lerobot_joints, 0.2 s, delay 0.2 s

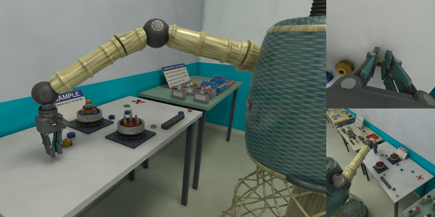R joints 106 -6 35 56 -39 -59 -116, 923 109 47, 1 0 -100, 43 90 0, 15. Torso joints 634. Base. Camera 385 744 483, 15 -93 -33, -98 -17 3
{"j1.pos": 106.2, "j2.pos": -6.5, "j3.pos": 35.4, "j4.pos": 55.9, "j5.pos": -38.5, "j6.pos": -59.1, "j7.pos": -115.7, "grip.pos": 13, "t1.pos": 634.1, "forward.pos": 0.0, "left.pos": 0.0, "turn_left.pos": 0.0}

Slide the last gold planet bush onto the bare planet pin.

{"j1.pos": 111.4, "j2.pos": -3.4, "j3.pos": 37.4, "j4.pos": 62.1, "j5.pos": -39.7, "j6.pos": -59.9, "j7.pos": -117.5, "grip.pos": 0, "t1.pos": 633.7, "forward.pos": 0.0, "left.pos": 0.0, "turn_left.pos": 0.0}
